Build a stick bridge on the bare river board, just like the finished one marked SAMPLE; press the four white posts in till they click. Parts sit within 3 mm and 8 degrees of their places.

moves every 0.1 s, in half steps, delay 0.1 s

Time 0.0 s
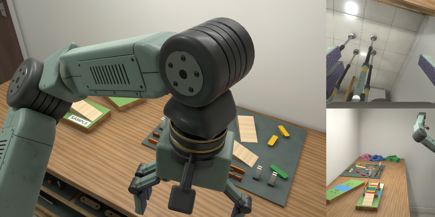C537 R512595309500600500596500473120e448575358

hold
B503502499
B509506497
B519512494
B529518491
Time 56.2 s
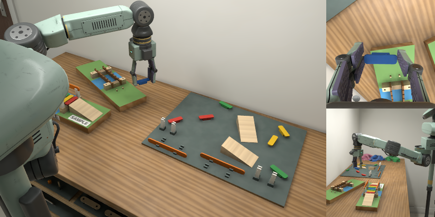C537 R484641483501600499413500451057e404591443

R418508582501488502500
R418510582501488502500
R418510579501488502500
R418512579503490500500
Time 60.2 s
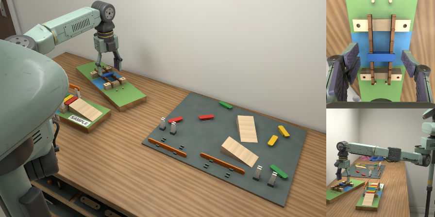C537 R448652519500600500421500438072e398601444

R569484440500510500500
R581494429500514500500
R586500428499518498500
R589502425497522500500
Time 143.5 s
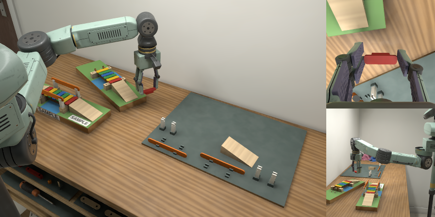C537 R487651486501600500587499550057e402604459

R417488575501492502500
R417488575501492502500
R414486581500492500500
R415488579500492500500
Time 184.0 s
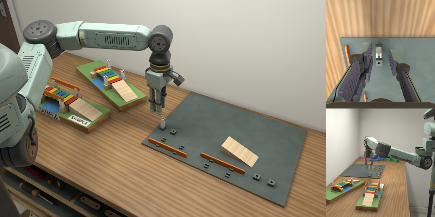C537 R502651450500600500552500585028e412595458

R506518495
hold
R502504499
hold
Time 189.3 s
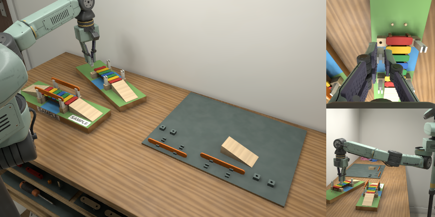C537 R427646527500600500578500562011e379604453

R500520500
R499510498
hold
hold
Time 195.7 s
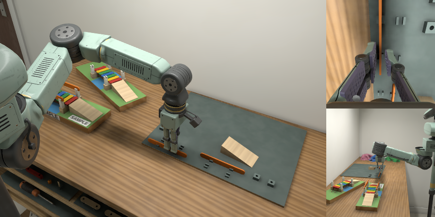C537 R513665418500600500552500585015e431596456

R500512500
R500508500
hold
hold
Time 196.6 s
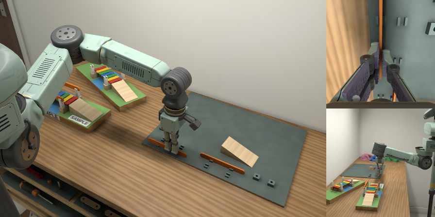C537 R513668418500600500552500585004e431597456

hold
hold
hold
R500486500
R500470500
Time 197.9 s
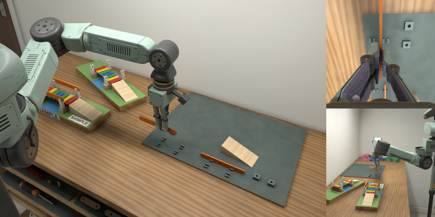C537 R503652431501600500555500584003e415592457

R432480586501510502500
R429480591500512500500
R429482589500512500500
R430482587501512502500
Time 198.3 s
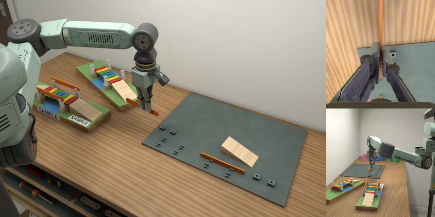C537 R488647449501600500561500579003e398594456

R432482589501512502500
R430482590501510502500
R429482591501510502500
R429480589501512502500
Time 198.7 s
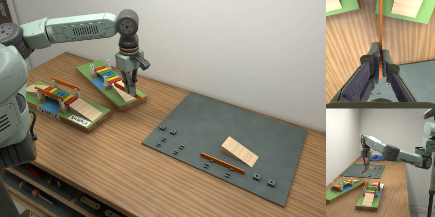C537 R474643468501600500567500574003e386596454

R430480590501512502500
R430482590501512502500
R432486589500512500500
R432488589500510500500e482492489
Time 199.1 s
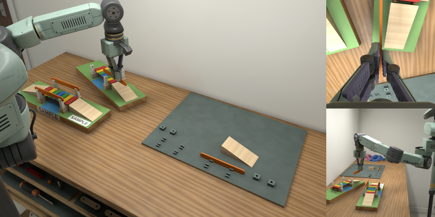C537 R460639486500600500573500568003e378598452

R435496583501508502500e487482488
R439502577503508500500e495484494
R452512563e493504498
R461520550503502500500
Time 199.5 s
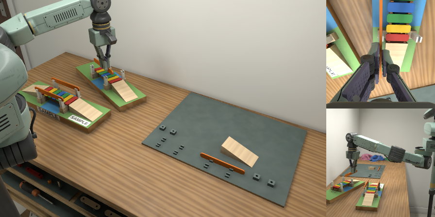C537 R446638503500600499578500563003e376596450

R474530534501502502500
R484532522
R495528510
R500520503
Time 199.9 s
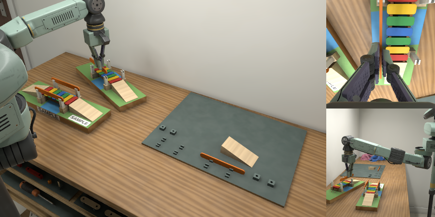C537 R440643511500600500579500562003e375599451

R500510500
hold
hold
hold
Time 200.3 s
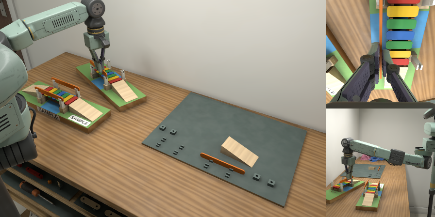C537 R440646512500600500579500562003e375600451

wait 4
R498502501
R498506501
R498508501
R500508500
R500508500
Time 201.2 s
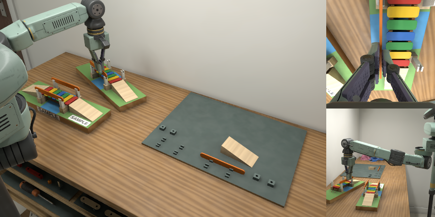C537 R439647512500600500579500562003e375601451

hold
hold
hold
R502506499
R502512499500500500514
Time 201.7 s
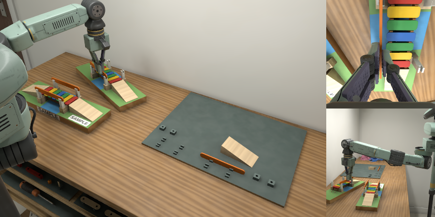C537 R439648512500600500579500562003e374601451

R502510499500500500510
R500504500
hold
R500498500
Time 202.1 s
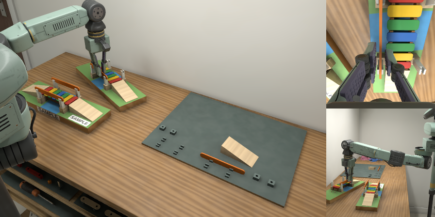C537 R440649512500600500579500562016e374602451

R500486500
R502470499
R509460492
R518460481500500500496
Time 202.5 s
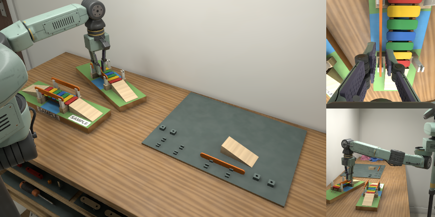C537 R440647512500600500579500562016e374601451

R538468464
R557482447500498500500
R573496431500496500500
R582502423500494500500
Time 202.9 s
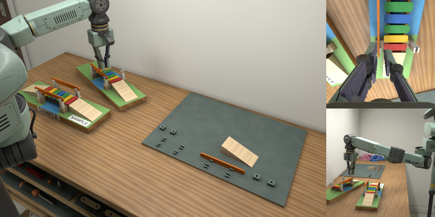C537 R447640505500600500579500562012e377597451

R586508419500494500500
R588512418499492498500
R583514419499490498500
R585514421499490498500
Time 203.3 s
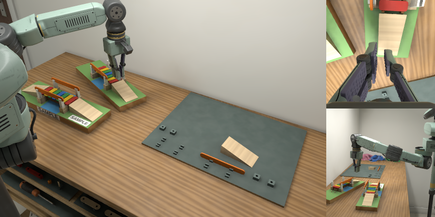C537 R464642488500600501576500566012e382595452

R586514419498492501500
R586514419498492501500
R585512421499492498500
R587512417499490498500
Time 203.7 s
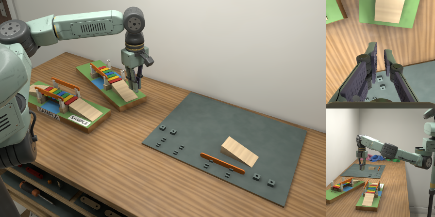C537 R481644472499600501571500570012e394593455

R585514418499490498500
R585514421499490498500
R586514419500492497500
R585512421502492499500
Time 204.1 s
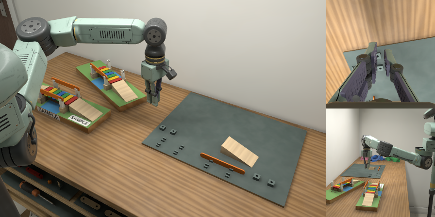C537 R499647455500600500566500575012e409592457

R585512421500492500500
R586512419499490498500
R588514418499490498500
R586514419500490500500
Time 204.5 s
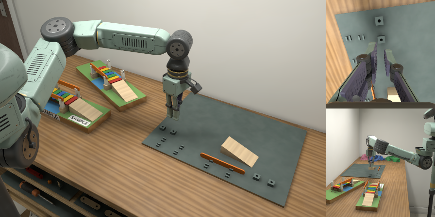C537 R517650439500600500561500579012e428591455

R585514421500492500500
R585512418500492497500
R583514419500492497500
R586518419500492497500
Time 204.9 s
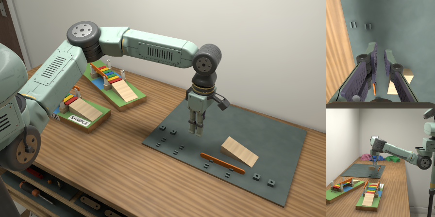C537 R534653422499600500556500583012e448592448

R580524425
R574528430500496500500
R556530449
R535532467
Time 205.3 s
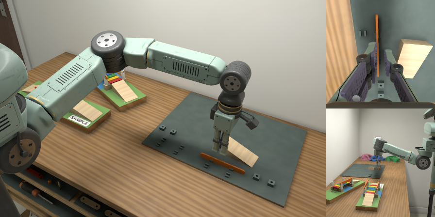C537 R551657406499600500552500585012e467595438

R518526484500500497500
R508518493
R502510499
hold
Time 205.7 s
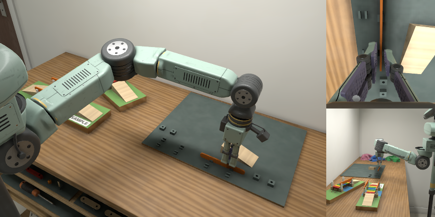C537 R556663401499600500552500586012e472598434

hold
hold
R500504503
R500510503
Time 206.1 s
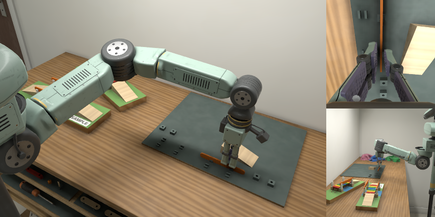C537 R556663401500600500552500586012e472598435

R500516503
R500516500
R500516500
R500512500
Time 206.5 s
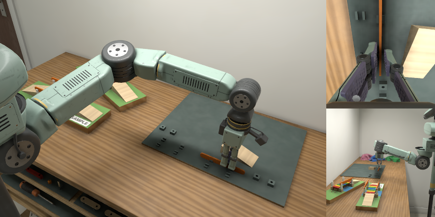C537 R556666401500600500552500586012e472600435

R500508500
hold
hold
R500500500500500500488
hold
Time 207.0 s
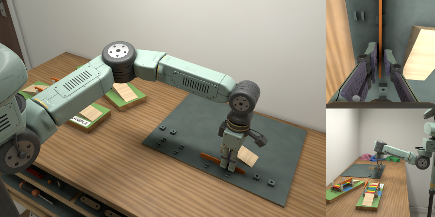C537 R556668402500600500552500586012e472600435

hold
hold
hold
hold
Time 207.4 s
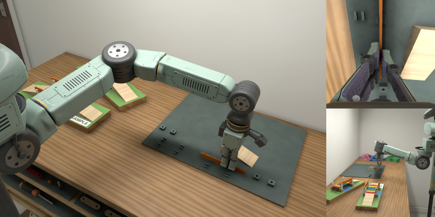C537 R556668401500600500552500586004e472600435

hold
hold
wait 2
R500486500
R498472501
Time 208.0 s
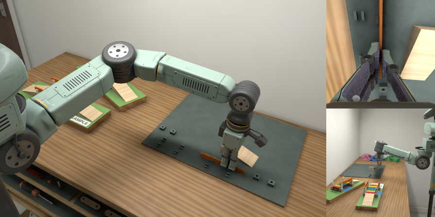C537 R556667402500600500552500586003e472600435

R495458507
R488454513
R475456529
R461462547500502500500
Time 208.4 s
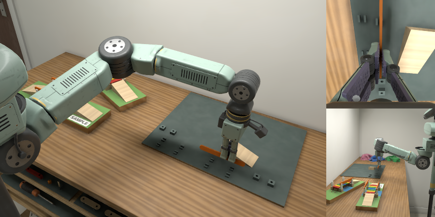C537 R554659403500600500552500586003e471597436

R449466566500504500500
R435472578498504501500
R430478585498506501500
R426482588498508501500
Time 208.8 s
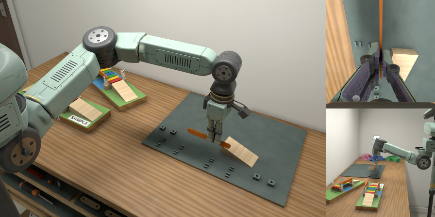C537 R543652417501600500554500584003e459593443

R427484587501508502500
R427486590501508502500
R430486587501508502500
R427488590498510501500
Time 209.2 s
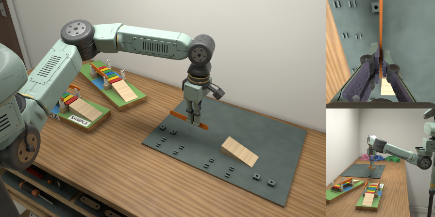C537 R528649435501600500559499581003e441591451

R429488586498510501500
R427486590501508502500
R427486587501508502500
R426486588501510502500
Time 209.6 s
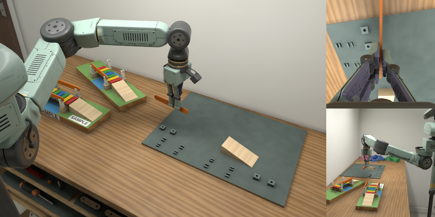C537 R513646454500600500564500577003e425592456

R427486587500510500500
R429486589500508500500
R429486589501508502500
R430486587501508502500
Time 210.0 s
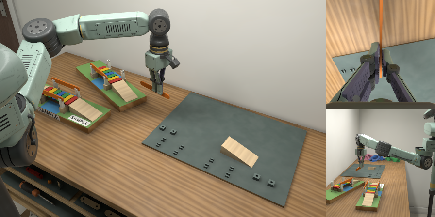C537 R498643472501600500569500573003e411593457

R429486586501508502500
R427488587500508500500
R426488588500510500500
R429488589501510502500
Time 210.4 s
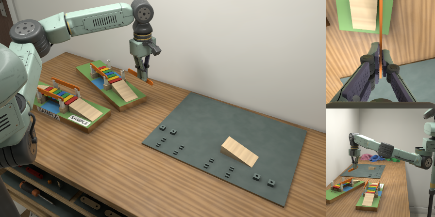C537 R484641490501600500573500568003e402594457

R430488587501508502500
R429490586501508502500
R427494587
R433500582501504502500
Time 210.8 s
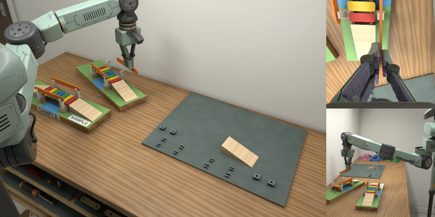C537 R469638508500600499577500563003e397595456

R443510571501504502500
R453518559
R467526542
R480528526
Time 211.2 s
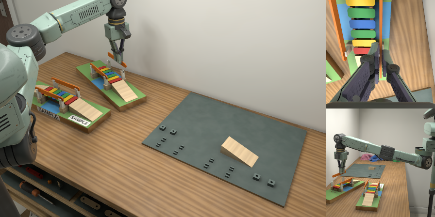C537 R457641522500600499578501562003e398597457

R491526511
R498520504
R501510502
hold
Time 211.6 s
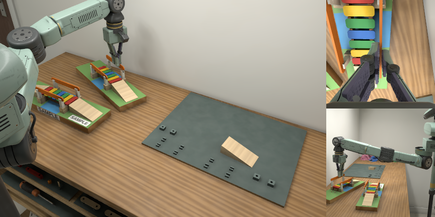C537 R456646524500600500578500562003e397600458

R500500500
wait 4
R500502497500502500500
hold
R500504500
R500506500
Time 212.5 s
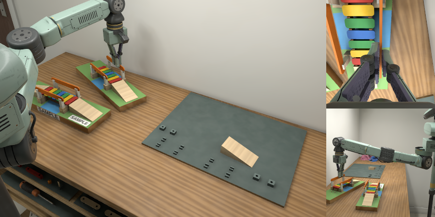C537 R456646524500600500579500561003e397600458

R500510500
R500508500
R500504500
hold
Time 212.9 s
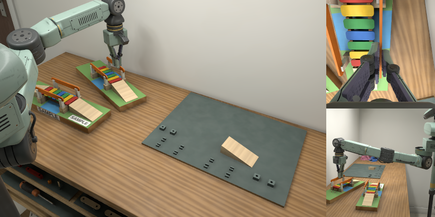C537 R456648524500600500579500561003e396601458

hold
R500506500
R500512500500500500514
R500512500500500500510
hold
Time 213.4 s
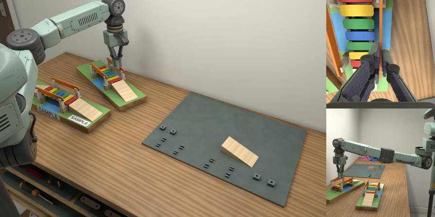C537 R456649524500600500579500561004e396601458

hold
R500496500
R500484500
R502472499
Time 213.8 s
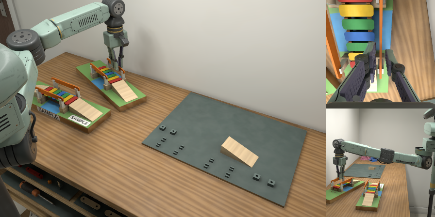C537 R456649524500600500579500561016e396602458

R509462492
R518460481500500500540
R539468463500498500540
R558482444500498500540
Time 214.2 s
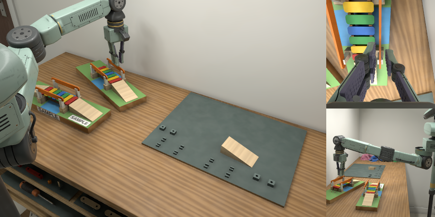C537 R458642522500600500579500561017e397598457

R573494428500498500540
R582502421500496500540
R583508419500494500537
R587510417499492498500
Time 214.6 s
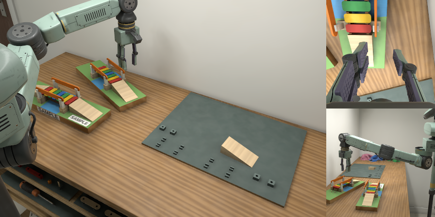C537 R471640509500600501578500563048e399596457

R585512418499492498500
R585512418499494498500
R585512418498494501500
R585512418498492501500
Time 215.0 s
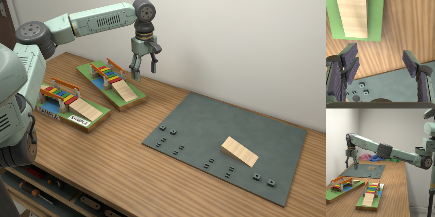C537 R489643492500600501574500567076e406595458

R583512419499492498500
R582512421499492498500
R585512418499492498500
R585512418500494500500
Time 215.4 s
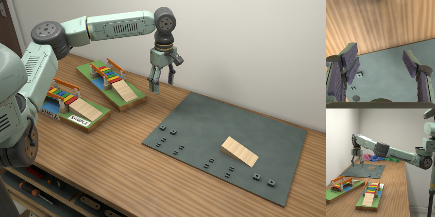C537 R506645475499600500570500571076e419595457

R583512419502494499500
R583512419500492497500
R582512421499492498500
R583512419499492498500
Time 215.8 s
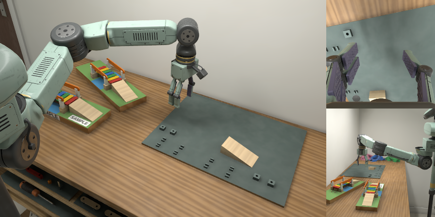C537 R524648458500600501566500575076e434595455

R585512418500494500500
R585512418500494500500
R587514417500494500500
R585516418500494497500
